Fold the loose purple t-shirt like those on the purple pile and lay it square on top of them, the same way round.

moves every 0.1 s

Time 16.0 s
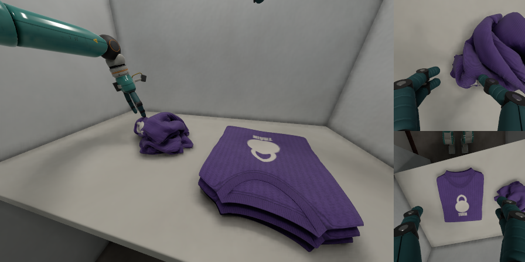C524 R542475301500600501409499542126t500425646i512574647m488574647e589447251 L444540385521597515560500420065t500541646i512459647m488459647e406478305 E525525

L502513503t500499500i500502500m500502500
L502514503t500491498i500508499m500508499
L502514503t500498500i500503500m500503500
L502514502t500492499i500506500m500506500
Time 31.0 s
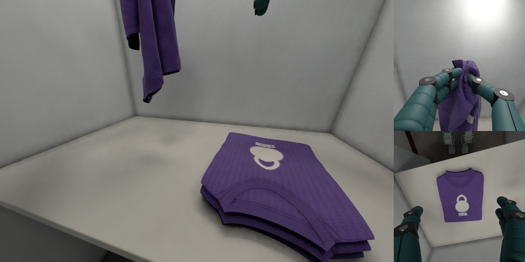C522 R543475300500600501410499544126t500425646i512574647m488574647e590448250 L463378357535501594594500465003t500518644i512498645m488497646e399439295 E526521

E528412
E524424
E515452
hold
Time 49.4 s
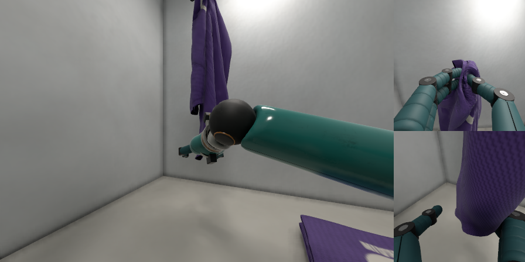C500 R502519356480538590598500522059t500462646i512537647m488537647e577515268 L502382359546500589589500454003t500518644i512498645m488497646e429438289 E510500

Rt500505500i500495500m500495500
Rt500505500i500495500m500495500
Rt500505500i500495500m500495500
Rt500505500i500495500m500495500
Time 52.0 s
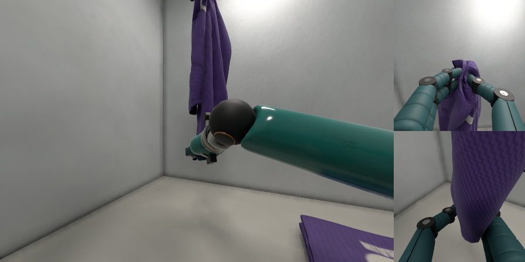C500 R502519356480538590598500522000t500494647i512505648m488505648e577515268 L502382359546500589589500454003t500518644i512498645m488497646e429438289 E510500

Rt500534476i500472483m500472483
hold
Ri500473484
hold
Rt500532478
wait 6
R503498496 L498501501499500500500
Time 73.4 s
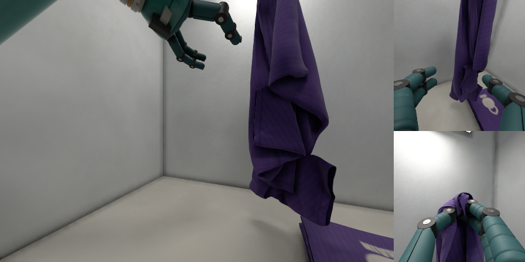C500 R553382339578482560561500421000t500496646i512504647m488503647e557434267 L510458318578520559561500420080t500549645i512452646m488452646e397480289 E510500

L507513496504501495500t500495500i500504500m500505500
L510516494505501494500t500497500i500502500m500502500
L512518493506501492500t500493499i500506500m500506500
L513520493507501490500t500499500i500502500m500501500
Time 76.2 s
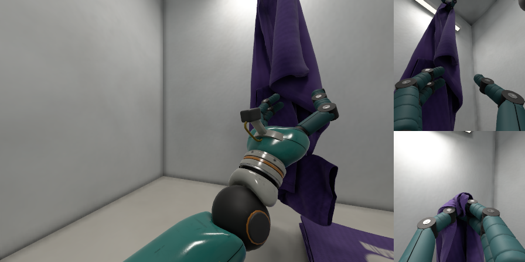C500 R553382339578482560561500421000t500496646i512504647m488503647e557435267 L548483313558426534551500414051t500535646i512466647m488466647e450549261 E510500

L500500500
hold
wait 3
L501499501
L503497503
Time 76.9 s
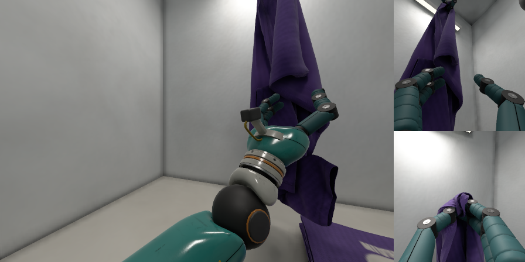C500 R553382339578482560561500421000t500496646i512504647m488503647e557435267 L548482313558426534551500414051t500535646i512466647m488466647e450549261 E510500

L505495505e503494509
L506495505500500499500t500499500i500501500m500501500
L507494506
L508491507
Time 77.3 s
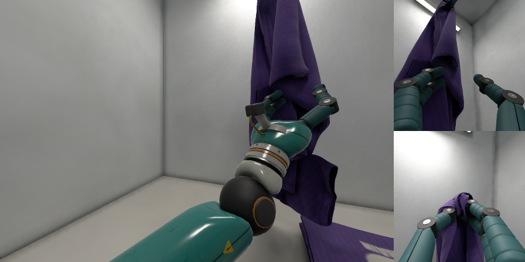C500 R553382339578482560561500421000t500496646i512504647m488503647e557434267 L551479315557425534551500414050t500534646i512467647m488467647e452547264 E510500

L507491507
L506491506t500499500i500501500m500501500
L506491506
L506490505t500499500
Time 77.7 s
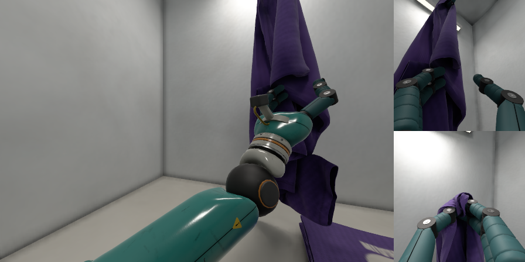C500 R553382339578482560561500421000t500496646i512504647m488503647e557434267 L554476318557425533551500414049t500533646i512468647m488468647e456544267 E510500

L505490504
L504490504i500501500m500501500
L503490503
L503489503t500499500
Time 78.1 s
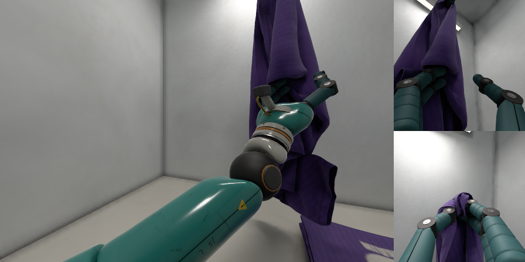C500 R553382339578482560561500421000t500496646i512504647m488503647e557434267 L555471320557425534551500414048t500533646i512468647m488468647e458541268 E510500

L502487502i500501500m500501500
L502488502
L502489502
L502490501m500501500
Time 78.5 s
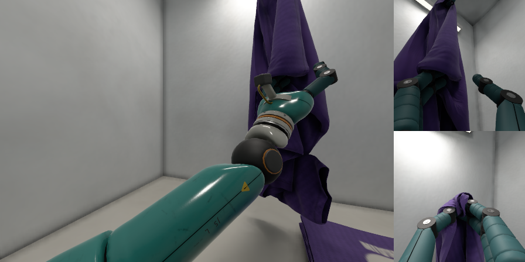C500 R553382339578482560561500421000t500496646i512504647m488503647e557434267 L556466321557425533551500414046t500532646i512469647m488469647e461539270 E510500

L501492501
L500494501
hold
hold
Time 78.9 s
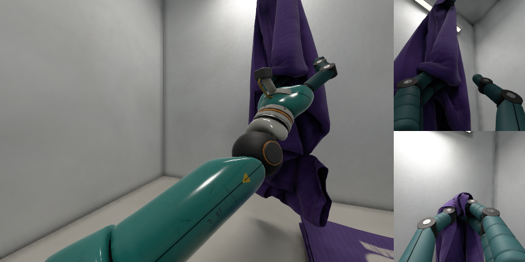C500 R553382339578482560561500421000t500496646i512504647m488503647e557434267 L556464321557425534551500414046t500532646i512469647m488469647e462538270 E510500

hold
hold
hold
hold
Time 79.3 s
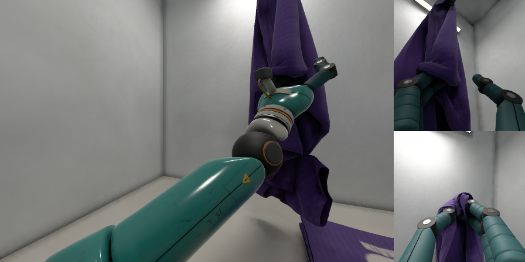C500 R553382339578482560561500421000t500496646i512504647m488503647e557434267 L557464321557425534551500414046t500532646i512469647m488469647e462538270 E510500

hold
hold
hold
hold
hold
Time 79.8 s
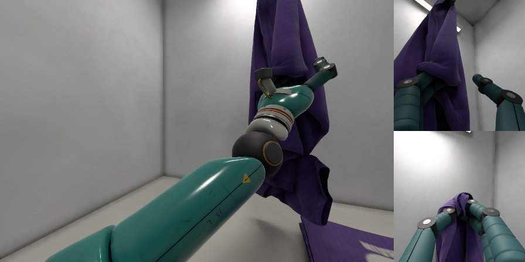C500 R553382339578482560561500421000t500496646i512504647m488503647e557434267 L557464321557425534551500414046t500532646i512469647m488469647e462539270 E510500

hold
hold
hold
hold
L501498500t500494500i500506500m500505500
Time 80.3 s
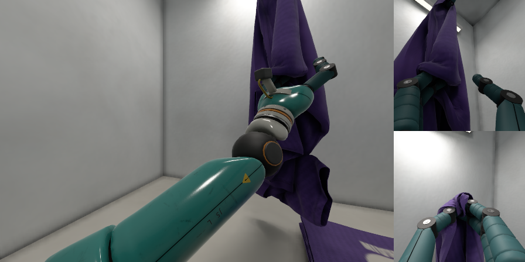C500 R553382339578482560561500421000t500496646i512504647m488503647e557434267 L557464321557425534551500414046t500532646i512469647m488470647e462539270 E510500

L502496501
L502497501t500494500i500506500m500505500
Lt500494500i500506500m500505500
L500500500500501500500t500494500i500506500m500505500
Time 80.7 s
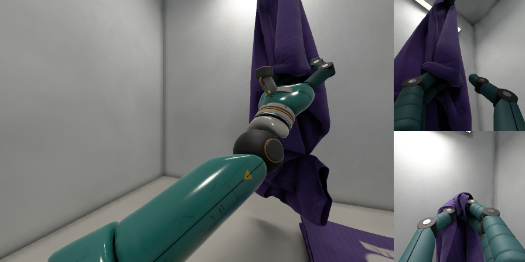C500 R553382339578482560561500421000t500496646i512504647m488503647e557434267 L557463321557425534551500414031t500524646i512477647m488476647e462538270 E510500

Lt500494500i500506500m500505500
Lt500494500i500506500m500505500
Lt500494500i500506500m500505500
Lt500494500i500506500m500505500
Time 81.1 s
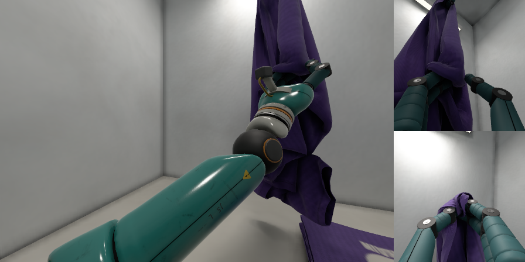C500 R553382339578482560561500421000t500496646i512504647m488503647e557434267 L557463321558425533550500413017t500517646i512483647m488482647e462538271 E510500

Lt500494500i500506500m500505500
Lt500494500i500506500m500505500
Lt500494500i500506500m500505500
Lt500494500i500506500m500505500
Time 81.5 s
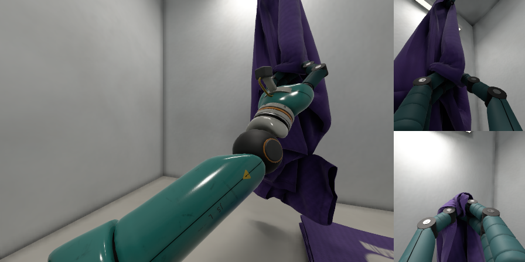C500 R553382339578482560561500421000t500496646i512504647m488503647e557434267 L557463321558425533550500413004t500510646i512490647m488487647e462538271 E510500

Lt500494500i500506500m500505500
Lt500494500i500506500m500506500
Lt500494500i500506500m500506500
Li500507499m500506500
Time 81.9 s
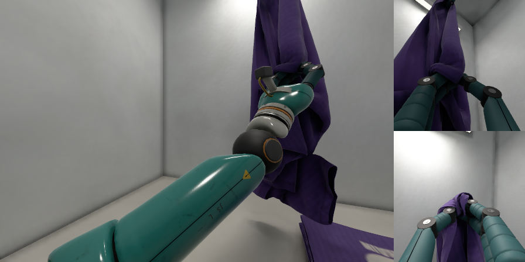C500 R553382339578482560561500421000t500496646i512504647m488503647e557434267 L557463321558425533550500413000t500506648i512493649m488492648e462538271 E510500

Lt500497498m500507499
Lt500497498i500505498m500508499
Lt500483491i500514493m500512494
Lt500471484i500522488m500519489
Lt500463475i500529482m500526483
Li500528483
Lm500527484
Lt500466476
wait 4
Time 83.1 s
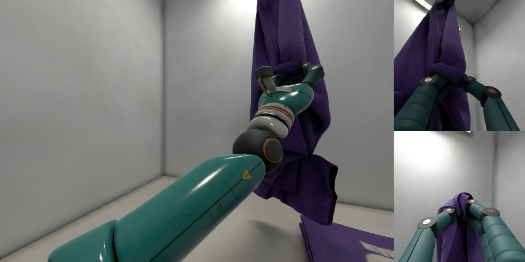C500 R553382339578482560561500421000t500496646i512504647m488503647e557434267 L557463321558425533550500413000t500505647i512496648m488493648e462538271 E510500

R500500501499499500500 L497499500499499501500
R500501502499498501500 L492497500
R500501502500496501500 L486496500498499502500
R499501503499494501500 L482495501497499504500
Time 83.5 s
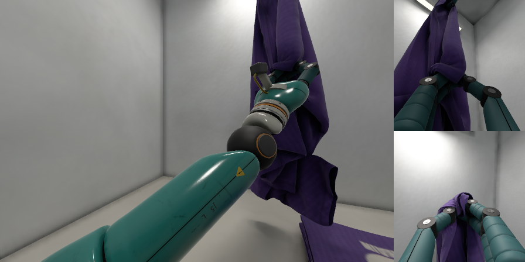C500 R553382339576483563563500423000t500496646i512504647m488503647e558435268 L554462321559427535551500414000t500505647i512496648m488493648e461540269 E510500

R499503504499493501500 L479494500497498504500
R500503504499492501500 L477493500497498504500
R500503505499492501500 L476492501497498505500
R499502504499492501500 L475491501497498505500
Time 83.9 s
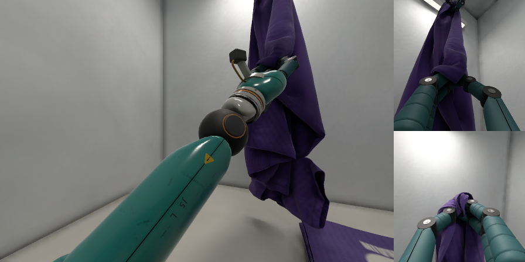C500 R552384342569486571572500431000t500496646i512504647m488503647e563437268 L544459322562433540554500416000t500505647i512496648m488493648e460545263 E510500

R499503504498492501500 L475491502496498505500
R499503504498492501500 L476491503496497505500
R499502504499492501500 L477491503497497504500
R499503503499492501500 L478491504497498504500
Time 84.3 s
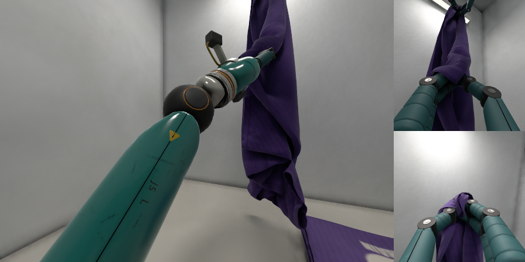C500 R552385344560489579580500440000t500496646i512504647m488503647e567439269 L534455323565440546557500418000t500505647i512496648m488493648e463547258 E510500

R499503503499492501500e512503499 L478491506496498505500
R499503503499492501500 L478490506496498505500
R498503502499492501500 L479489507497498505500
R497503502498492501500 L480489509497497504500
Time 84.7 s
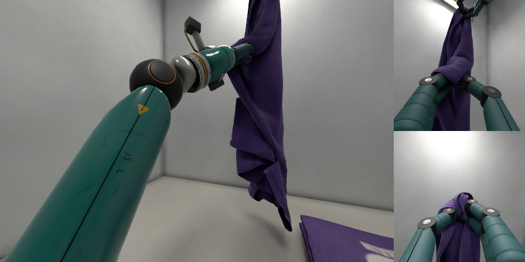C500 R551387345550491586586500450000t500496646i512504647m488503647e572441269 L524451326568448551560500420000t500505647i512496648m488493647e463545260 E510500

R498503502498493501500 L480489510496498504500
R498503501498494501500 L481489510496499504500
R497503501499495500500 L481488511497499504500
R496503501499495500500 L481488511497498504500
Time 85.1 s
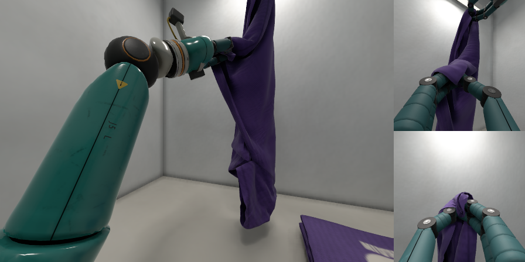C500 R549388346542493591591500458000t500496646i512504647m488503647e574442269 L516447330570455555562500421000t500505647i512496648m488493647e461541267 E510500

R497503502498495500500 L481488511497498504500
R497503501498495501500 L481487511497499503500
R497503501498495501500 L481487511497499503500
R497504501498495500500 L481487511497499504500e490484518
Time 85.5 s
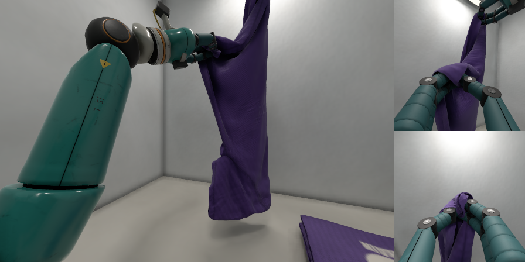C500 R548390347535496594594500465000t500497646i512504647m488503647e576444269 L508442335571461559564500423000t500505646i512496648m488493647e456535276 E510500

R497503501499495500500 L481487511496499504500
R497504501499495501500 L481487511496499504500
R497504501498495501500 L481486512497498504500
R497503501498495500500 L481486511497499503500
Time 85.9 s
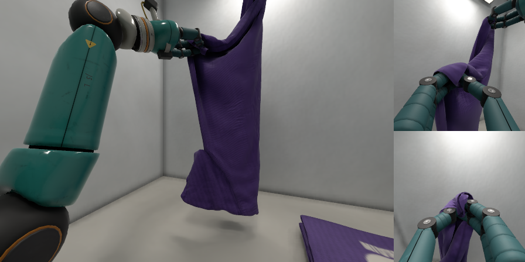C500 R546392347528499596596499472000t500497646i512504647m488503647e578446269 L500436341572469562565500424000t500505646i512496648m488494647e451527284 E510500

R497503501498495500500 L481486510497499503500
R497504501498495501500 L481486511497499504500e488479515
R497503501498495501500e506501498 L482485511497499504500
R498503501499495501500 L482486511497499504500
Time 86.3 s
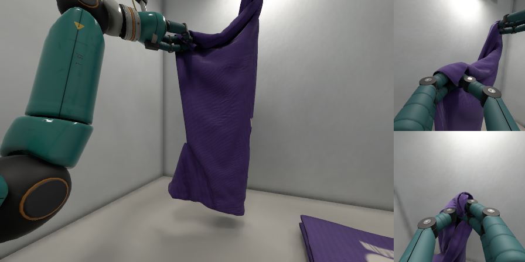C500 R545393348520502598598500480000t500497645i512504647m488503647e579446269 L492430345573476564566500425000t500505646i512496648m488494647e445518290 E510500

R498503500499495500500 L482485510497498504500
R497504500498495500500 L482486510496498504500
R497502500498496501500 L483486510496499503500
R497503501498497500500 L484486511497499503500
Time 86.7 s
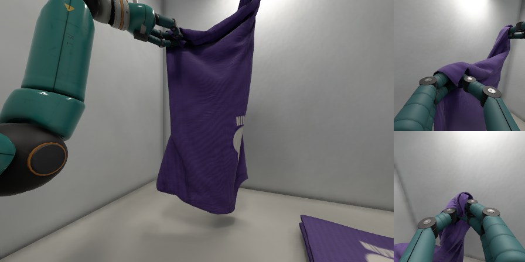C500 R543395348513504599599500487000t500497645i512504648m488503647e581448269 L484424350572483567568500427000t500505646i512496648m488494647e439508295 E510500

R497503501498497500500 L484485512497499504500e491476508
R497503500498498500500 L484485512496498504500e492474507
R497502500498498500500 L486485513496498504500e491474506
R497503500498498500500 L486486514496499504500e491474505
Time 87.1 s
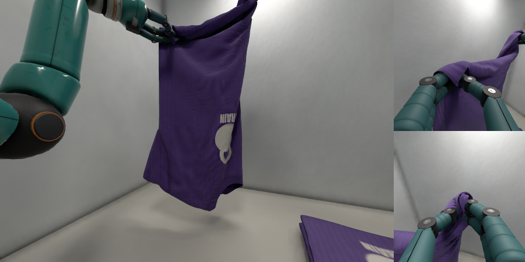C500 R542396348510507599600500490000t500497645i512504648m488503647e581448269 L477418356571491569570500428000t500505646i512496648m488494647e435497298 E510500

R497503500498498500500 L487487515496499504500
R497503500499498500500 L487485515497498503500
R497502499499498500500 L488485515497498504500
R497503499498498500500 L489485516496499504500
